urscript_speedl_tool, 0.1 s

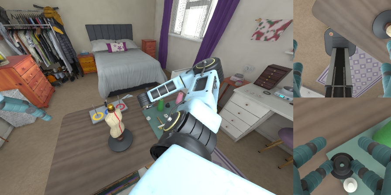R 8 497 538, 7 73 68, 100 0 -10, 40, tips 19 -28 131, 19 28 131, -19 18 130, -19 -19 131. L -325 218 128, 0 100 0, 50 0 87, 112, tips 19 66 131, 19 -66 131, -19 -66 131, -19 66 131. Base. Head -60 39. Camera 623, 1 64 77, 100 -1 0

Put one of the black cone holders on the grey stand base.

speedl(in_tool([0.058, -0.219, -0.026, 0.50, -0.01, -0.50]), a=5) # right
rq_move(162) # right
set_thumb([0.000, 0.000, 0.000]) # right
set_index([0.000, 0.000, 0.000]) # right
set_middle([0.000, 0.000, 0.000]) # right
set_ring([0.000, 0.000, 0.000]) # right
speedl(in_tool([0.000, 0.000, 0.000, 0.00, 0.00, 0.00]), a=5) # left
rq_move(0) # left
set_thumb([0.000, 0.000, 0.000]) # left
set_index([0.000, 0.000, 0.000]) # left
set_middle([0.000, 0.000, 0.000]) # left
set_ring([0.000, 0.000, 0.000]) # left
set_base([0.000, 0.000, 0.00])
set_head([0.00, 0.00])
